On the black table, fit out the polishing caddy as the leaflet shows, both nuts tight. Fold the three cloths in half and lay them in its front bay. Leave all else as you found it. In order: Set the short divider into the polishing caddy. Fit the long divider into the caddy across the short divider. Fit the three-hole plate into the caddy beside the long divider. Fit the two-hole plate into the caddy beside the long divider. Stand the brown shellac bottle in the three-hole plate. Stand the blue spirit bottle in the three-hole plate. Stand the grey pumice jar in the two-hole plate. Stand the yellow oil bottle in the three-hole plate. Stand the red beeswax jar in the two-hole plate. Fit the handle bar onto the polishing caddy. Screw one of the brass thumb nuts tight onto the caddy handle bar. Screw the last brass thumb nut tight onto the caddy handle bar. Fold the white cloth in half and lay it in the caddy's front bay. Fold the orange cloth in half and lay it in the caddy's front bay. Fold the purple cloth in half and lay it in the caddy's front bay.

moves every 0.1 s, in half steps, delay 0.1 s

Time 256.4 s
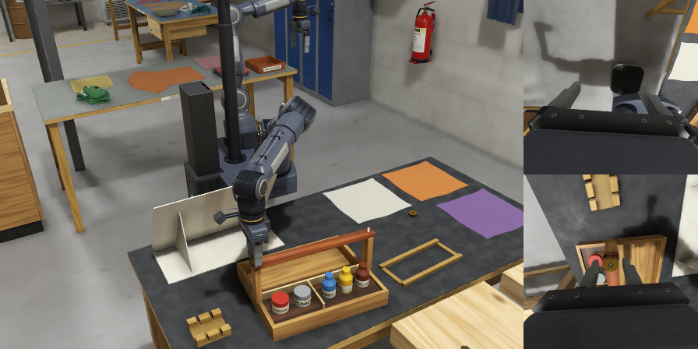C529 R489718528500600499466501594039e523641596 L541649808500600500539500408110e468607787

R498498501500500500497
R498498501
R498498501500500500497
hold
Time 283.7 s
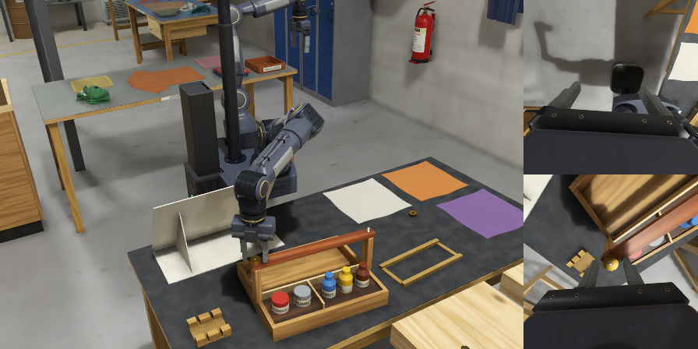C529 R489719528499600500598501482045e528646594 L541649808500600500539500408110e468607787

hold
R499498503500478500500
R499498503500430500500
R498498501500392500500
R497498502500380500500
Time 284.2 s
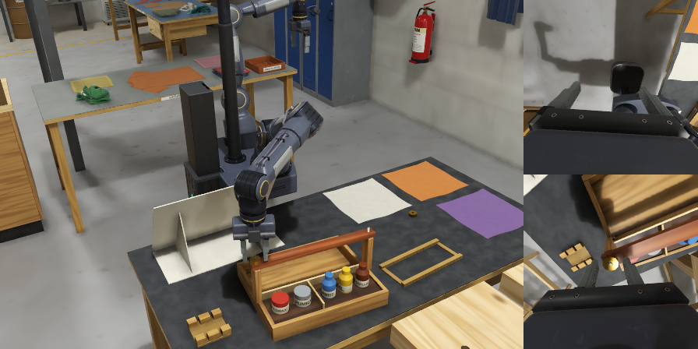C529 R489718528499600500597501525045e527644595 L541649808500600500539500408110e468607787

R498500501501376502500
R498498501499376503500
R499498503500376500500
R499498503500376500500
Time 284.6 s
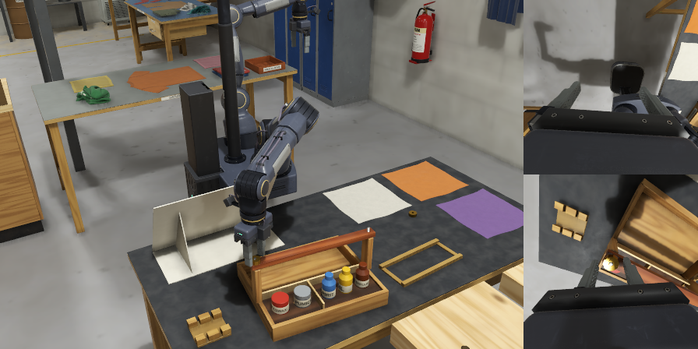C529 R489718528499600499550502586045e525642596 L541649808500600500539500408110e468607787

R498498501501378502500
R498498501501378502500
R498498501500376500500
R499498503500376500500
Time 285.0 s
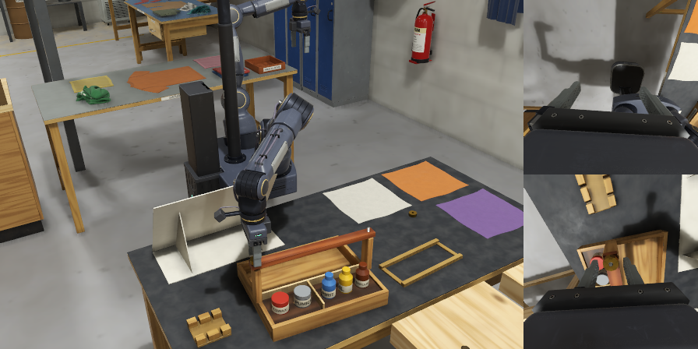C529 R489719528499600499465501594045e521639597 L541649808500600500539500408110e468607787

R499498503501374502500
R501498502501378502500
R500500500500398500500
R498498501500444500500
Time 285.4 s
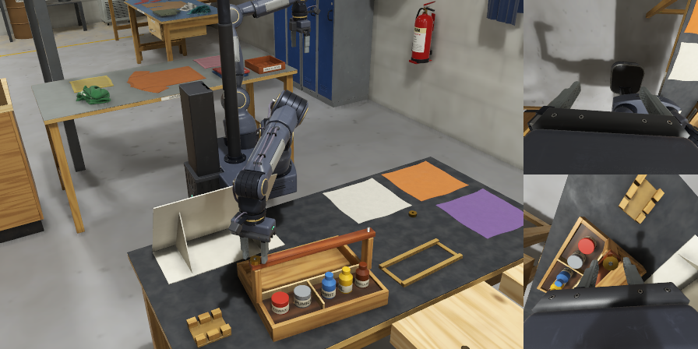C529 R489719528500600499403500526045e517636598 L541649808500600500539500408110e468607787

hold
R501498502500498500500
hold
hold
hold
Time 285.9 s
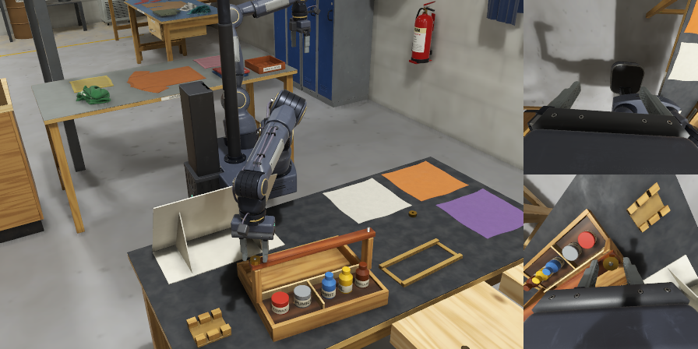C529 R489719528500600499402500518045e517636598 L541649808500600500539500408110e468607787

R499498503500500500497
hold
R498498501
hold
R498500501500500500497
hold
R499498503500500500497
